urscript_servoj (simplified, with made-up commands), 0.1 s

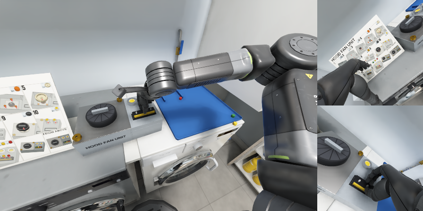R joints 129 38 -108 122 74 -71 86, 468 -95 125, 2 2 -100, 100 5 2, 12, tips 15 34 124, 24 61 125, 6 61 125, -10 40 66, -21 39 59. L joints 125 100 -76 124 97 -92 20, 331 422 204, 0 0 -100, -100 9 0, 96, tips 15 12 123, 21 -106 124, 4 -106 125, -13 -107 122, -28 -104 102. Torso joints 204. Base. Head -20 35. Camera 141 -29 446, 69 -28 -67, -34 -94 5
right: servoj([2.2596, 0.6646, -1.8853, 2.1357, 1.2836, -1.2469, 1.4972])
right: rq_move(223)
right: set_thumb([0.015, 0.034, 0.124])
right: set_index([0.024, 0.061, 0.125])
right: set_middle([0.006, 0.061, 0.125])
right: set_ring([-0.010, 0.040, 0.066])
right: set_little([-0.021, 0.039, 0.059])
left: servoj([2.1896, 1.7461, -1.3268, 2.1578, 1.6927, -1.6061, 0.3463])
left: rq_move(0)
left: set_thumb([0.015, 0.012, 0.123])
left: set_index([0.021, -0.106, 0.124])
left: set_middle([0.004, -0.106, 0.125])
left: set_ring([-0.013, -0.107, 0.122])
left: set_little([-0.028, -0.104, 0.102])
set_torso([0.204])
set_base([0.000, 0.000, 0.0000])
set_head([-0.3503, 0.6103])

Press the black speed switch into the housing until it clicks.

right: servoj([2.2572, 0.6641, -1.8866, 2.1361, 1.2805, -1.2461, 1.4992])
right: rq_move(222)
right: set_thumb([0.015, 0.036, 0.123])
right: set_index([0.023, 0.059, 0.125])
right: set_middle([0.006, 0.059, 0.124])
right: set_ring([-0.011, 0.040, 0.066])
set_base([0.000, 0.000, -0.0002])
